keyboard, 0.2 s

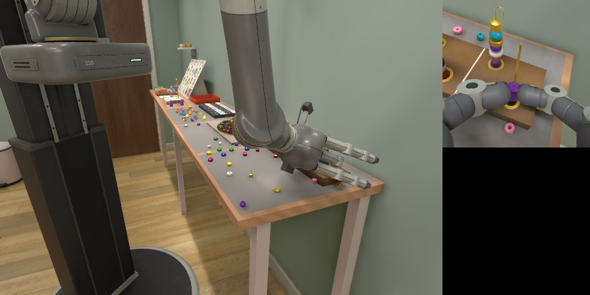R 260 278 602, 70 51 49, 61 -7 -79, 5, tips 0 -18 158, 30 111 168, 0 11 160, -30 113 167. Base. Camera 1138, -1 36 93, 100 3 0

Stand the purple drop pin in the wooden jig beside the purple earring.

> f1 w1 x5
